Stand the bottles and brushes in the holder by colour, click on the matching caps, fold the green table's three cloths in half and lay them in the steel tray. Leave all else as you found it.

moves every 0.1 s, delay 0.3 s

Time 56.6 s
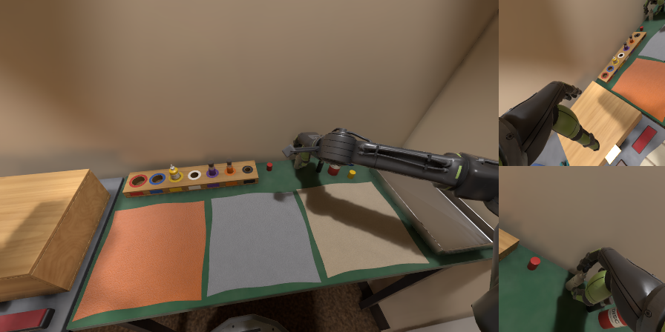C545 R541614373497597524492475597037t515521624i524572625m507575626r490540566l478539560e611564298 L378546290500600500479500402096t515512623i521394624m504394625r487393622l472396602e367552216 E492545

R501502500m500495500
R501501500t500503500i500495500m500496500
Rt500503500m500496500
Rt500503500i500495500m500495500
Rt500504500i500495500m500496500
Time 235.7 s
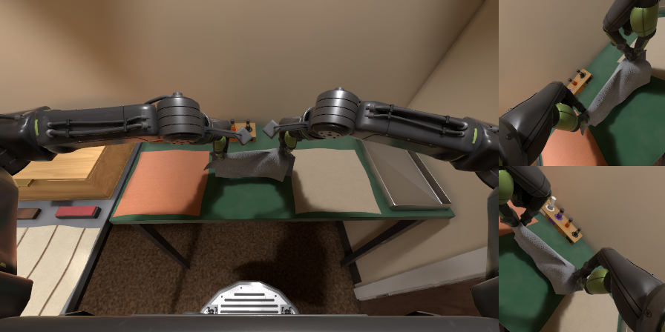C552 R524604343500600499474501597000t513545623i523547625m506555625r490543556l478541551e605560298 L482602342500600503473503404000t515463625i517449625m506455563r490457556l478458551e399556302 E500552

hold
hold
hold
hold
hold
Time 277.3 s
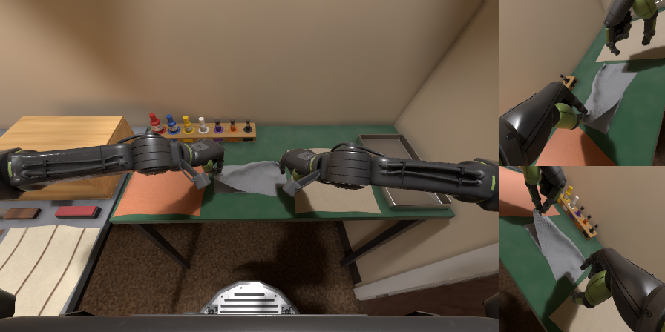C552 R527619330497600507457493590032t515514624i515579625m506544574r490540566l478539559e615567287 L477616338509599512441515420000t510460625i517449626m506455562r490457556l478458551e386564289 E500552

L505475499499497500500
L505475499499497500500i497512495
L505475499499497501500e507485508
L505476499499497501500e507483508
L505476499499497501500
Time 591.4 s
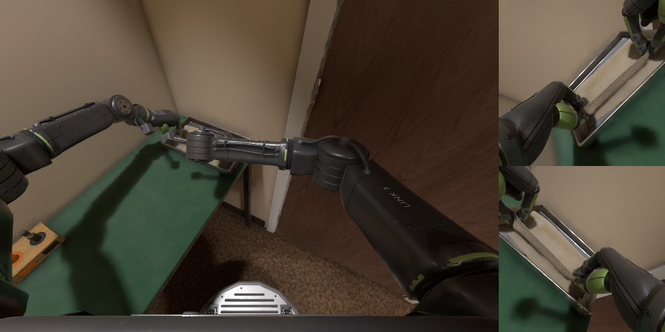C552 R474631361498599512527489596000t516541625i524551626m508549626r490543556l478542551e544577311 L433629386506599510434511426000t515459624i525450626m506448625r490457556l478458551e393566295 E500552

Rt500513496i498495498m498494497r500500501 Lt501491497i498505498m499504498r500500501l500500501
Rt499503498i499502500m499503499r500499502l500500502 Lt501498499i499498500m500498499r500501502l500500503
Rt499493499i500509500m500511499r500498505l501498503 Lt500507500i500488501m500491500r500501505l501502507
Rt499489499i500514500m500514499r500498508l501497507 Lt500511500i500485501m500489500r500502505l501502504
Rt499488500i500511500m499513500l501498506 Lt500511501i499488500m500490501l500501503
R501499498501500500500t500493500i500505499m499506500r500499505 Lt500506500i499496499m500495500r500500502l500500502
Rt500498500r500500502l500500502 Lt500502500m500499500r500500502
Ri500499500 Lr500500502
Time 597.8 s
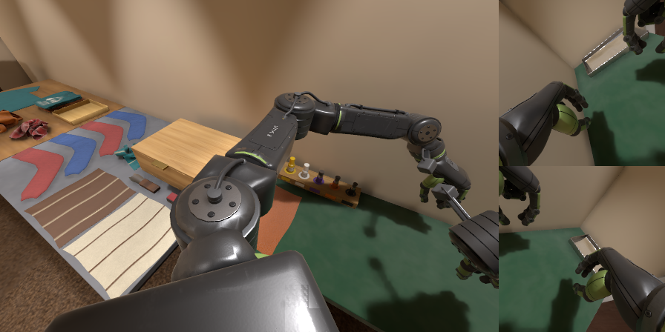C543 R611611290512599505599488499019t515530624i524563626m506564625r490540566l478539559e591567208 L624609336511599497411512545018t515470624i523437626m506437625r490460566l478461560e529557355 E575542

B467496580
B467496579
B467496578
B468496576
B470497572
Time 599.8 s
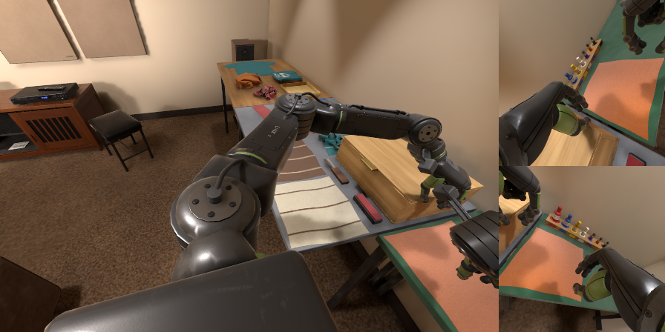C542 R611611290512599505599488499019t515530624i524563626m506564625r490540566l478539559e589567210 L625609336511599497411511545018t515470624i523437626m506437625r490460566l478461560e524557356 E575542

E470500
L500499498 E438500
E406500
E379500
E362500
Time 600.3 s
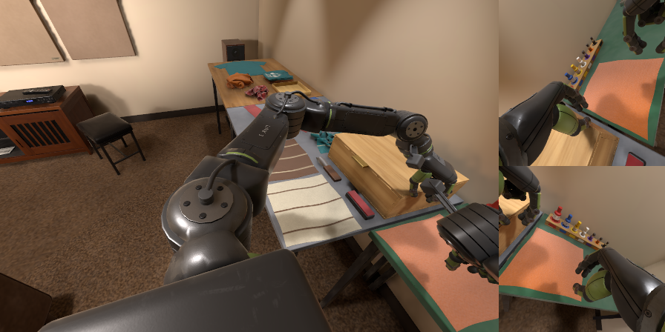C542 R607611298512599506599488506019t515530624i524563626m506564625r490540566l478539559e591567217 L617609344512599498409512539018t515470624i523437626m506437625r490460566l478461560e515557357 E571542

E358500
E366500
E385500
R501499499 E414500
E449500
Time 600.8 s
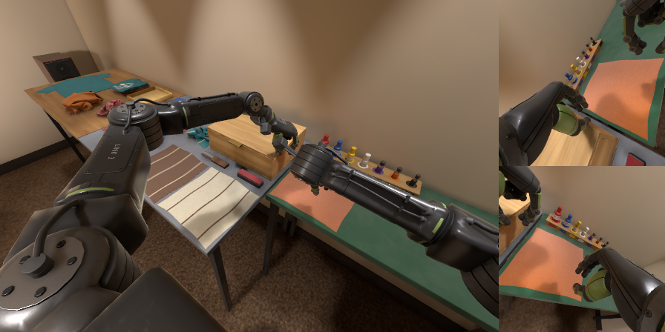C543 R540611350505599512573488567019t515530624i524563626m506564625r490540566l478539559e579567278 L519609393510599506405512472018t515470624i523437626m506437625r490460566l478461560e432557338 E532542

hold
hold
hold
hold
hold
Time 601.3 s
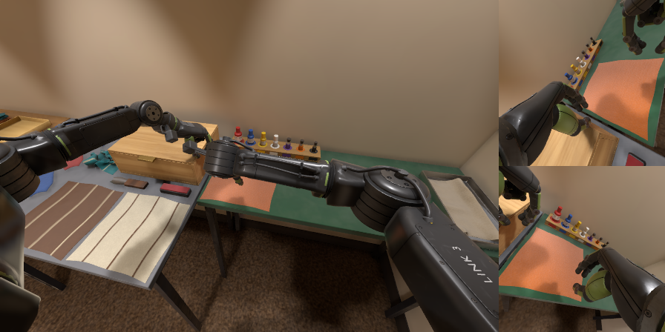C543 R494611357501599513543488589019t515530624i524563626m506564625r490540566l478539559e557567303 L459609389508599509421512439018t515470624i523437626m506437625r490460566l478461560e397557306 E510542

hold
R504500498499497500500 L503499495499499501500
R507502498498494500500 L506500491498498502500
R510503499497492500500 L509501488497496503500
R511504499496490500500 L511502485496495504500
R512505498495489500500 L512502484496495504500
R512505498496488499500 L512502484496495504500
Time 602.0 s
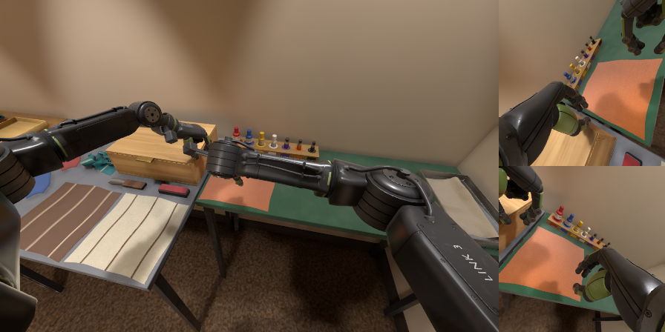C543 R495611357500599511539489592019t515530624i524563626m506564625r490540566l478539559e559567304 L459609387506600508422510438018t515470624i523437626m506437625r490460566l478461560e397557306 E510542

R512505499496488499500 L511503485495495504500
R512505499495489500500 L511505485495496503500
R512505499495489500500 L508508487497497503500
R512505499496489500500 L505512488498497503500
R511508499496489500500 L503515489497497502500
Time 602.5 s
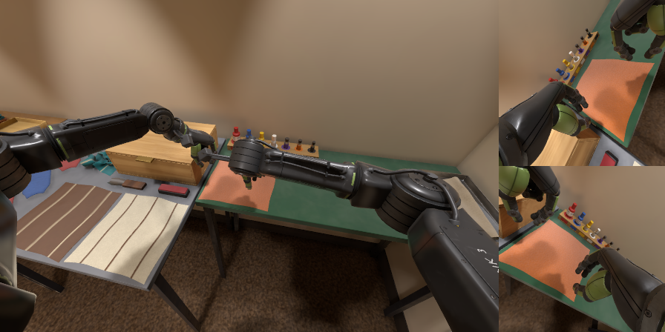C542 R501615356500600503519497598019t515530624i524563626m506564625r490540566l478539559e569568302 L464611379498600500429499430018t515470624i523437626m506437625r490460566l478461560e397553306 E510542

R509512500496489500500e510502497 L503515489497497502500
R509514502496488500500 L503515489498497502500
R509514502496488500500 L503515490498498502500e503502502
R509515501495489500500 L503515490497498502500e504502503
R508515501496490500500 L503515490498498502500e504502503
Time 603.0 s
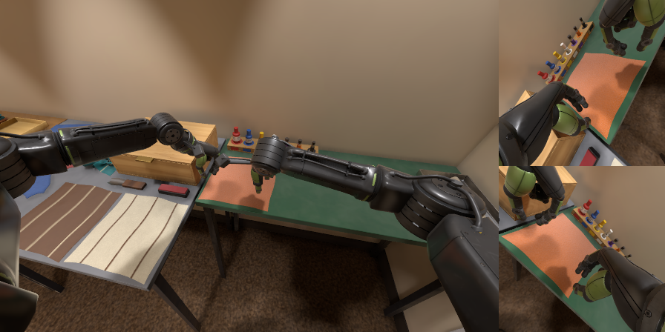C542 R506620356501600494497506600019t515530624i524563626m506564625r490540566l478539559e577569300 L466619373494600493433491426018t515470624i523437626m506437625r490460566l478461560e398554307 E510542

R506517501497492500500 L502516493499498502500
R504518500498495500500 L502516497
R502518500 L501516499
R501515500 L500514499
R500511499 L500509499
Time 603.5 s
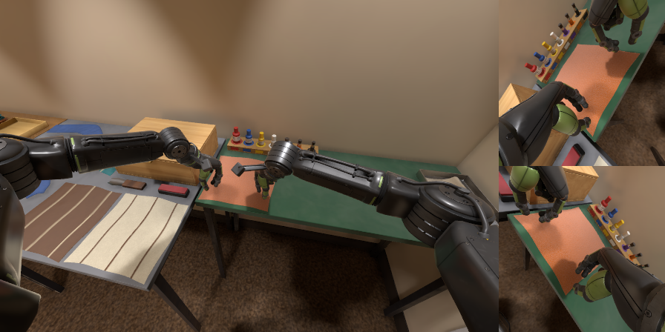C542 R510629357503599487477513596019t515530624i524563626m506564625r490540566l478539559e580573298 L467628368491599489437486424018t515470624i523437626m506437625r490460566l478461560e399556308 E510542

R501507499 L501505498
R501503499 L501502498
L501500499
hold
hold
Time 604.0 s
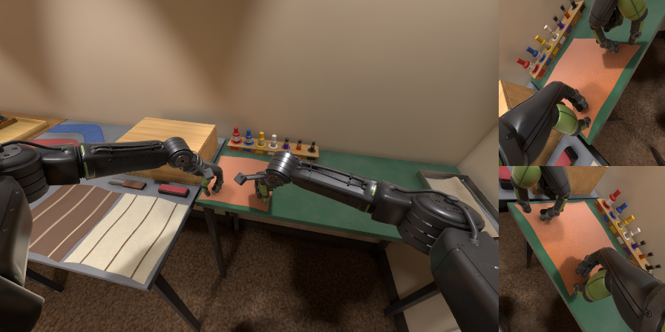C543 R511637357503599486476514596019t515530624i524563626m506564625r490540566l478539559e580577297 L468635368491599489437486424018t515470624i523437626m506437625r490460566l478461560e401559309 E510542

R501501498 L500500499
R501502498 L500502499
R501502499 L501502499
R501502500 L501501499
R500501499 L501501499
R500500499 L501501498
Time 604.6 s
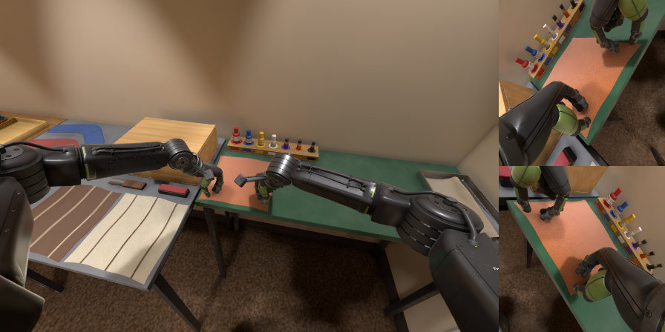C543 R511638357503599486476514596019t515530624i524563626m506564625r490540566l478539559e579577297 L467636368491599489437486424018t515470624i523437626m506437625r490460566l478461560e401559309 E510542

R501500499 L501500498
R501500499
L500499499
hold
hold
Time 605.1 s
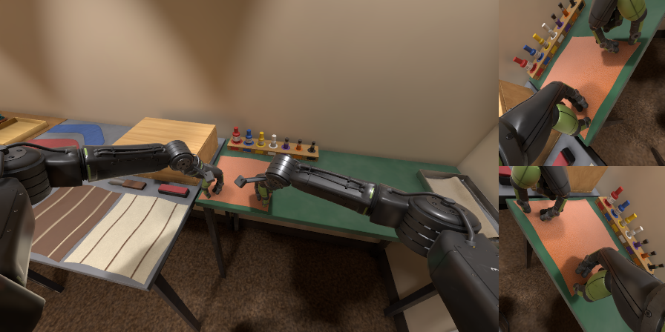C543 R511639358503599486476514596019t515530624i524563626m506564625r490540566l478539559e579578297 L468637368491599489437486424018t515470624i523437626m506437625r490460566l478461560e401560309 E510542

hold
R501500499 L501500499
R501501499 L501501499
L501501498
R501500498 L501501498
R500500499 L500502498
R501500499 Li501499500
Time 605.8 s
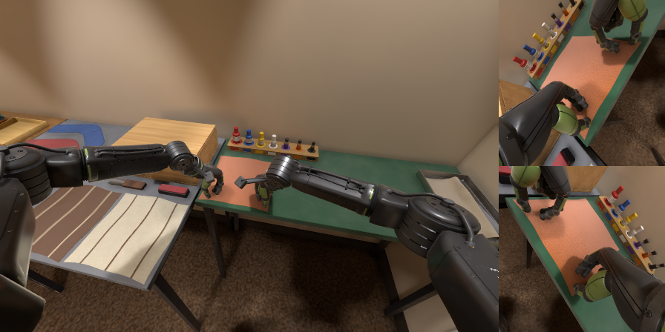C542 R511640358503599486476514596019t515530624i524563626m506564625r490540566l478539559e579578297 L468638368491599489437486424018t515470624i523438625m506437625r490460566l478461560e401560309 E510542

L500502498i501498500
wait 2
R503501498 L503501497
R506501497 L506501495i500497501
R510501495 L510501494
R513501494500500499500i499499499 L513501493m500499500
R516501493e512497496 L516501492
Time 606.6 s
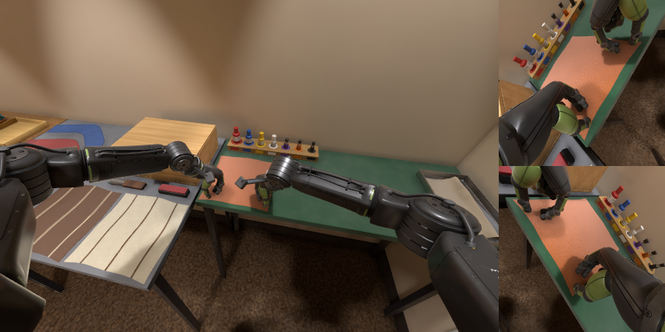C542 R511640358503599487476514596019t515530624i524564626m506564625r490540566l478539559e580579297 L468638368491599490437486423017t515470624i524438625m506437625r490460566l478461560e401561309 E510542

R518501492 L517501492i501495501
R518501492 L517501492i502495502
R517500493 L517501491i502494502
R517500493 L518501491m501499501e510499506
R517500493 L518501491i502493502
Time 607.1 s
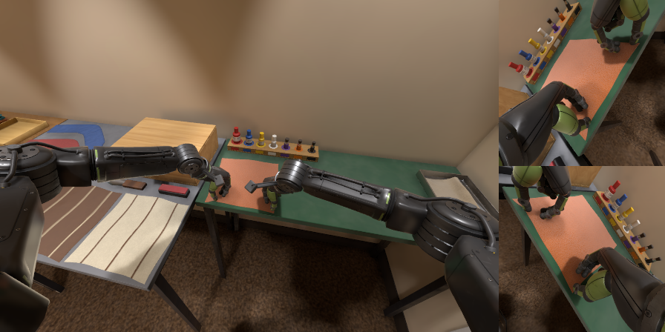C542 R518640355503599487476513596019t515530624i524564625m506564625r490540566l478539559e586578295 L475638365491599490437486423017t515470624i523439624m506437625r490460566l478461560e404561311 E510542

R517501493 L518501492
R516501493 L517501492m499500500
R515500493i499499501 L516501492i501493502m499500500
R514500493 L514502492
R511501495 L511502493i501493502
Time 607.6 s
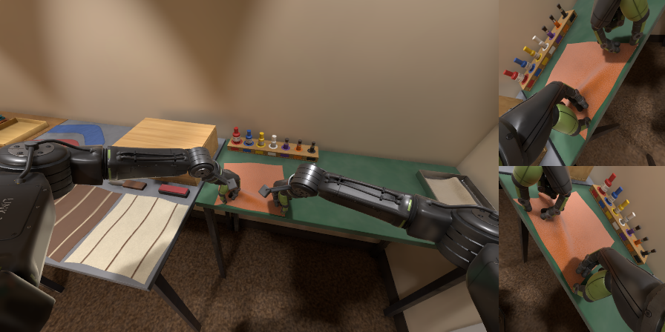C542 R526641352504599487476513596019t515530624i524564625m506564625r490540566l478539559e594578291 L483638362491599490437486423018t515470624i524438625m507436626r490460566l478461560e409561314 E510542

R508502496499500500500i500498500 L508502495
R505502497 L506502496i502492501
Ri500497499
hold
Li502492502
